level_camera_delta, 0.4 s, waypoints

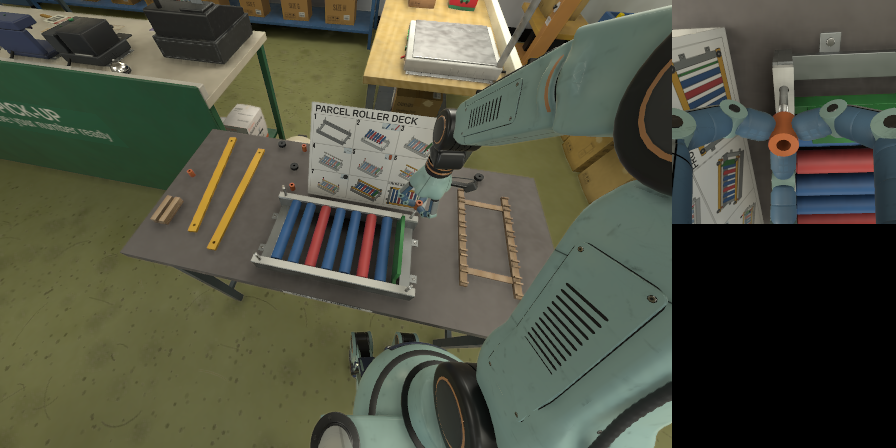R 229 526 359, 0 100 0, -71 0 -71, 13, tips 0 -15 132, 13 7 132, -12 6 132. Base. Head 1 60. Camera 645, 0 87 50, 100 0 0

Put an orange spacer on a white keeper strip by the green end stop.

R500507500500500500487t500503498i494496496m506497496 B500500500 E499500
